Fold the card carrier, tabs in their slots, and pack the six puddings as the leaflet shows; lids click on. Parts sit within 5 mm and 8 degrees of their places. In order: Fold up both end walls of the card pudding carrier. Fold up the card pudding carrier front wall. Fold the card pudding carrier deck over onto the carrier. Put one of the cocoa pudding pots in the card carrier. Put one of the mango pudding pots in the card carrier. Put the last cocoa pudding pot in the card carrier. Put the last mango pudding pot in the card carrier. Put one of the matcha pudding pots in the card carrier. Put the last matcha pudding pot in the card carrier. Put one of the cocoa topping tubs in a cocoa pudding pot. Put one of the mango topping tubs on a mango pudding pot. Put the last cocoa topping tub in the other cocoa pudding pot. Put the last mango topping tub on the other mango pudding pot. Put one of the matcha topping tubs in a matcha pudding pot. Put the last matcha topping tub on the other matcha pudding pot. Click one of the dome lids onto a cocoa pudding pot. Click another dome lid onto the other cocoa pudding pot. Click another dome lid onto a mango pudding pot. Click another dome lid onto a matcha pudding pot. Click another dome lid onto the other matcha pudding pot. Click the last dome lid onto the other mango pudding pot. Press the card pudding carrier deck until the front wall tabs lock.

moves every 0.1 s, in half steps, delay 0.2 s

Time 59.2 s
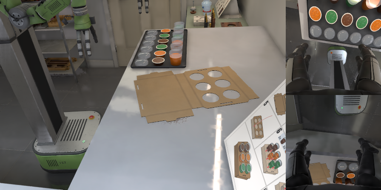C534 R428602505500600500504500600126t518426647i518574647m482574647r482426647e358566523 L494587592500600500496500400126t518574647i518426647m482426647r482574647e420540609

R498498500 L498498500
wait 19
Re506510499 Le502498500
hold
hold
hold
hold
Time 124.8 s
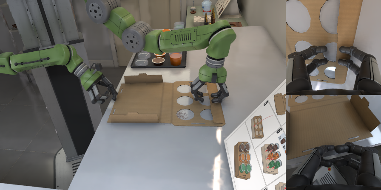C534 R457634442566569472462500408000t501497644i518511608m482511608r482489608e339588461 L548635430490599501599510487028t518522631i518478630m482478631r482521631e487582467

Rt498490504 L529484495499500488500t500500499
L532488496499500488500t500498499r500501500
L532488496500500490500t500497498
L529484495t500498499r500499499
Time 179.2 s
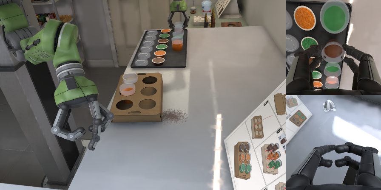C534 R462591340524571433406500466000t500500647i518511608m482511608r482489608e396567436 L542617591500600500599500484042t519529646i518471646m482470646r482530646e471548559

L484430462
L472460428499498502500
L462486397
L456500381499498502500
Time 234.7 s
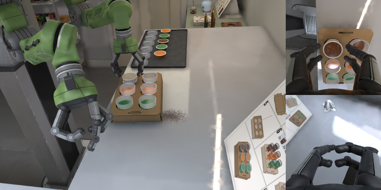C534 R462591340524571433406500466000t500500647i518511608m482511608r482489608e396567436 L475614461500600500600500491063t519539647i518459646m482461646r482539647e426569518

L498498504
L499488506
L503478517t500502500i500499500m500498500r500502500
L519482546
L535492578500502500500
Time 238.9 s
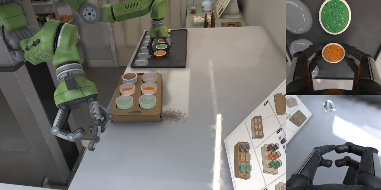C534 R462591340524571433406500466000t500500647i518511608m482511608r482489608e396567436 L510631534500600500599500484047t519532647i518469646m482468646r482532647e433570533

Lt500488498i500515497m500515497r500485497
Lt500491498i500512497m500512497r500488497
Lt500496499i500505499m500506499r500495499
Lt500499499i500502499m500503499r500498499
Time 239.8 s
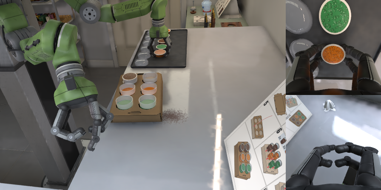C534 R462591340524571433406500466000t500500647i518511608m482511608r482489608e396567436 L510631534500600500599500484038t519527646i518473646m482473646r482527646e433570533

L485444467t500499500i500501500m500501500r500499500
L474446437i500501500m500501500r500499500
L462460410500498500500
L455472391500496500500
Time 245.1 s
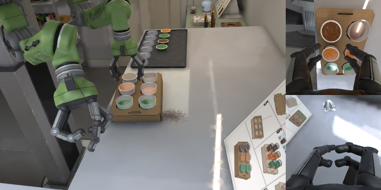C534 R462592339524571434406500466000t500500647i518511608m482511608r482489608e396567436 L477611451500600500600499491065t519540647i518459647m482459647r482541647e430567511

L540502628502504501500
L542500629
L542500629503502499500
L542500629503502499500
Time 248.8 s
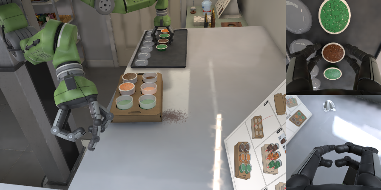C534 R462591340524571433406500466000t500500647i518511608m482511608r482489608e396567436 L517631574500600500599500483060t519538647i518461647m482461647r482539647e446565546

Li500505500m500505500r500495500
hold
Lt500494499i500509498m500509498r500491498
Lt500499500i500502500m500502500r500498500
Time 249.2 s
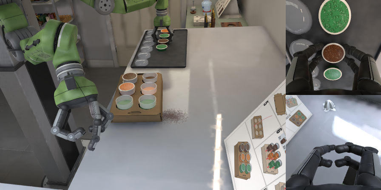C534 R462591340524571433406500466000t500500647i518511608m482511608r482489608e396567436 L517631574500600500599500483048t519532646i518468646m482468647r482532646e446565546

Lt500496500i500507499m500508499r500493499
Lt500493499i500510498m500511498r500490498
Lt500494499i500509498m500510498r500491498
Lt500497499i500504499m500505499r500496499
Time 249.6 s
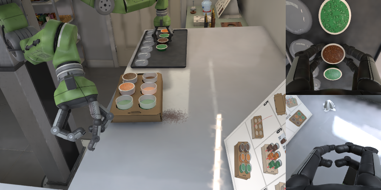C534 R462591340524571433406500466000t500500647i518511608m482511608r482489608e396567436 L517631574500600500599500483041t519530646i518472646m482472646r482528646e446565546

Lt499500500i500501500m500502499r500498500
Lt500501500i500499500m500500499r500500501
Lt500501501i500498501m500499500r500501501
Lt500501500i500497500m500499500r500501500
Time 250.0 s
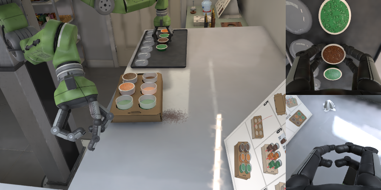C534 R462591340524571433406500466000t500500647i518511608m482511608r482489608e396567436 L517631574500600500599500483037t519528646i518474645m482474646r482527646e446565546

L498498499t500501500i500497501m500498501r500501500
Lt500498500i500501500m500502500r500499500
Lt500499500i500501500m500501500r500499500
L496498498i500501500m500501500r500500499
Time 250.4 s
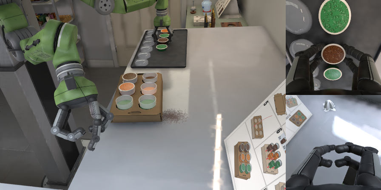C534 R462591340524571433406500466000t500500647i518511608m482511608r482489608e396567436 L517631574500600500599500483042t519530646i518472646m482472646r482528646e446565546

Li500501500m500501500r500499500
L498498499
L498490499
L498472499
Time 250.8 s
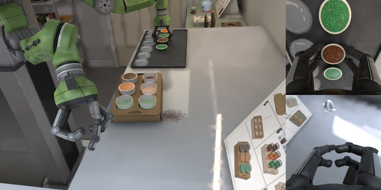C534 R462591340524571433406500466000t500500647i518511608m482511608r482489608e396567436 L517631574500600500599500483041t519529646i518472646m482472646r482528646e445565546

L496456485r500501500
L490446460
L483450426500498500500
L479464398
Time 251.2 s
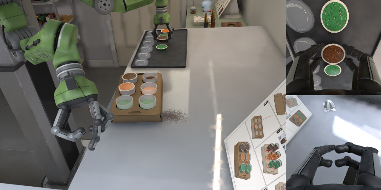C534 R462591340524571433406500466000t500500647i518511608m482511608r482489608e396567436 L517626573500600500599500483040t519529646i518473646m482472646r482527646e445565545

L474478378500496500500r500499500
L474482374
L474482374497498501500
L474482374497498501500
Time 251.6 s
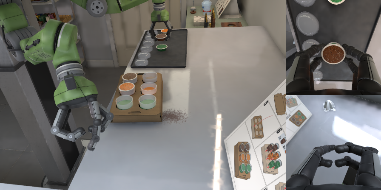C534 R462591340524571433406500466000t500500647i518511608m482511608r482489608e396567436 L513619554501600501599499485040t519529646i518473646m482472646r482528646e438566538

L474482374497496501500
L474484374
L474484374497498501500
L474488374499498502500
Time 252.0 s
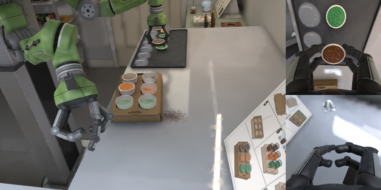C534 R462591340524571433406500466000t500500647i518511608m482511608r482489608e396567436 L509615531501600501599499486040t519529646i518473646m482472646r482528646e432566532

L474490374
L474494374497498501500
L474498374
L472500373497496501500
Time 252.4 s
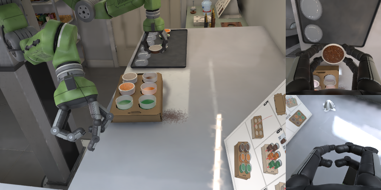C534 R462591340524571433406500466000t500500647i518511608m482511608r482489608e396567436 L504612502500600501599500488040t519529646i518473646m482472646r482528646e432566526

L474500374
L474498378
L479498398498498499500
L483498426
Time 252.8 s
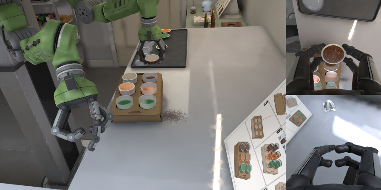C534 R462591340524571433406500466000t500500647i518511608m482511608r482489608e396567436 L499612476500600501600500491040t519529646i518473646m482472646r482528646e436566518

L490498460
L493498486
L498498499
hold
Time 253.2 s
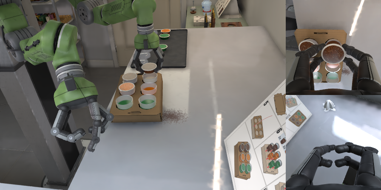C534 R462592339524571434406500466000t500500647i518511608m482511608r482489608e396567436 L496612460500600501600500491040t519529646i518473646m482472646r482528646e439564510

hold
hold
hold
L499500502
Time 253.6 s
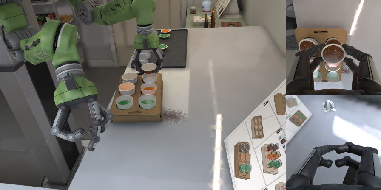C534 R462591340524571433406500466000t500500647i518511608m482511608r482489608e396567436 L496612459500600500600500491040t519529646i518473646m482472646r482528646e439564510

hold
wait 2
L498508504
L498518504
L498524504
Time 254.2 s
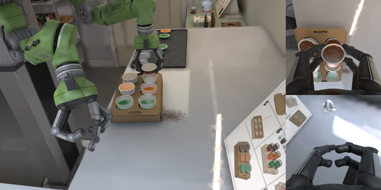C534 R462591340524571434406500466000t500500647i518511608m482511608r482489608e396567436 L496612459500600500600500491040t519529646i518473646m482472646r482528646e439564510

L498520504t500501500i500499500m500499500r500501500
L498512504t500502500i500498500m500498500r500502500
L499504502t500501500i500499500m500499500r500501500
Lt500501500i500499500m500499500r500501500
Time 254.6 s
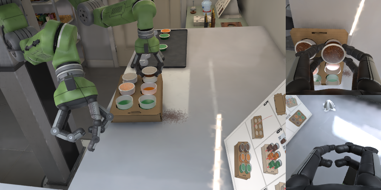C534 R462591340524571434406500466000t500500647i518511608m482511608r482489608e396567436 L496617460500600500600500491040t519529646i518473646m482472646r482528646e439566510

L499504502t500504500i500496500m500496500r500504500
L499506502t500509500i500487500m500488500r500511500
L498508504t500514500i500480500m500480500r500515500
L497510503t500510500i500479500m500486500
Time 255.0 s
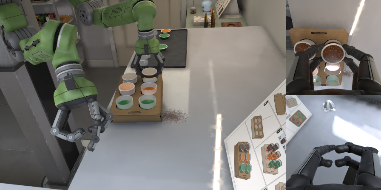C534 R462591340524571434406500466000t500500647i518511608m482511608r482489608e396567436 L496617460500600500600500491044t519531646i518471646m482471646r482529646e439566510

L497508501i500489500m500494500
L499504502i500499500
L499502502i500504500
hold
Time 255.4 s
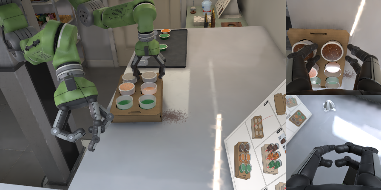C534 R462592340524571434406500466000t500500647i518511608m482511608r482489608e396567436 L496619460500600500600500491077t519544646i518451646m482454646r482543646e438566510

hold
hold
L499480502
L498464505t500497500i500504500m500503500r500497500
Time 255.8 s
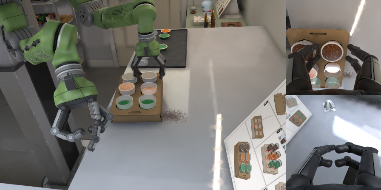C534 R462591340524571434406500466000t500500647i518511608m482511608r482489608e396567436 L496619460500600500600500491073t519544646i518454646m482455646r482544646e438567511

L502460521i500505500m500504500r500496500
L504470544t500493500i500511500m500510500r500490500
L514480579t500499500i500502500m500501500r500499500
L520492610500502500500m500499500
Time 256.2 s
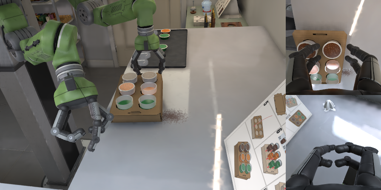C534 R462592339524571434406500466000t500500647i518511608m482511608r482489608e396567436 L496613462501600500600499491067t519542646i518458646m482458646r482541646e438565511

L522500629m500497500
L522500633502504501500m500499500
L523500632
L521500631502502501500
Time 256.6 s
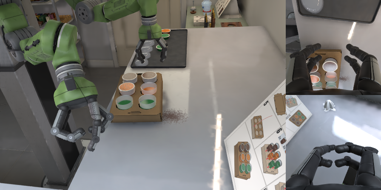C534 R462591340524571434406500466000t500500647i518511608m482511608r482489608e396567436 L500611485501600499600499490065t519541646i518460646m482459646r482540646e435566520

L521500631
L523500632503502499500
L524500634
L522502633502502501500
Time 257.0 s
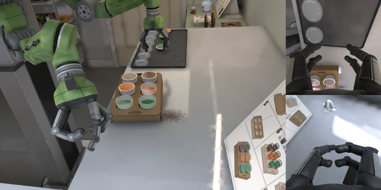C534 R462591340524571434406500466000t500500647i518511608m482511608r482489608e396567436 L505611511500600499599500489065t519541646i518459646m482459646r482541646e432566528

L523500632502502501500
L523500632503502499500
L523500632503502499500
L522500633503504499500
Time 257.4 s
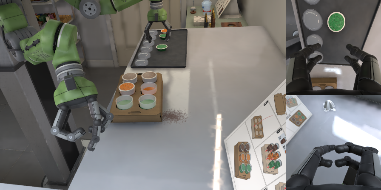C534 R462591340524571434406500466000t500500647i518511608m482511608r482489608e396567436 L510612539500600499599500487065t519541646i518459646m482459646r482541646e434565534

L523498632
L523498632
L525498632503502499500
L525500632
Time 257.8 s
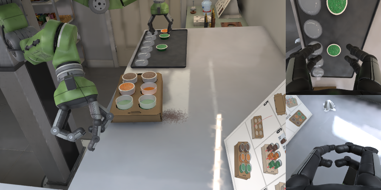C534 R462591340524571434406500466000t500500647i518511608m482511608r482489608e396567436 L515612566500600499599500486065t519541646i518459646m482459646r482541646e441562541

L523504632501502498500
L522510629501502498500
L519520621
L518528609
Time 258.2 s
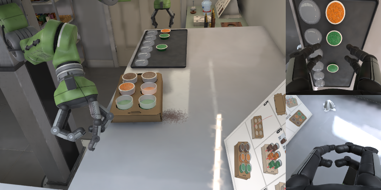C534 R462591340524571434406500466000t500500647i518511608m482511608r482489608e396567436 L520613593500600499599500484065t519541646i518459646m482459646r482541646e452557554

L514528581
L509520552
L504510524
hold
